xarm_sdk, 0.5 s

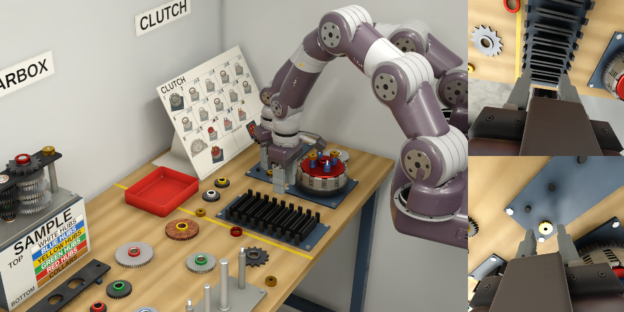R 548 -212 47, -1 0 -100, -62 -78 0, 36. L 427 14 135, -1 0 -100, -14 -99 0, 45. Base. Camera -35 1343 1019, 36 -79 -50, -91 -41 0
right.set_servo_cartesian([548.5, -211.7, 47.5, 179.9, 0.3, -38.6])
right.set_gripper_position(321)
left.set_servo_cartesian([426.9, 14.0, 135.3, 179.9, 0.5, -8.0])
left.set_gripper_position(408)
base.move(0.0, 0.0, 0.0)

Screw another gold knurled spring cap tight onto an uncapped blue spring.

right.set_servo_cartesian([547.6, -211.0, 19.1, 179.9, 0.3, -38.6])
left.set_servo_cartesian([427.1, 13.8, 135.2, 180.0, 0.5, -7.9])
base.move(-0.1, 0.0, 0.0)
